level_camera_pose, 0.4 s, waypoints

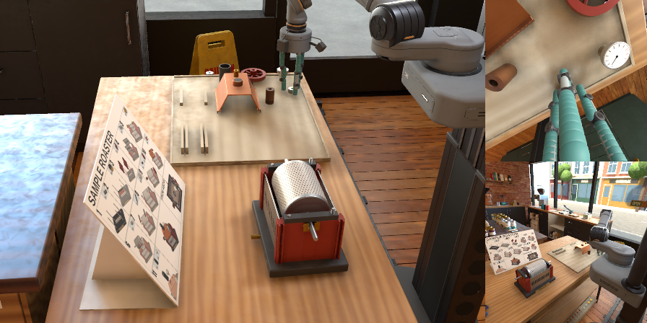R 181 849 1777, 0 100 0, -27 0 96, 42. Base. Camera 877, 1 54 84, 100 -2 0
R545712694500600500473500596042 B500500500

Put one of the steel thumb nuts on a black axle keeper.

R545712694500600500473500596016
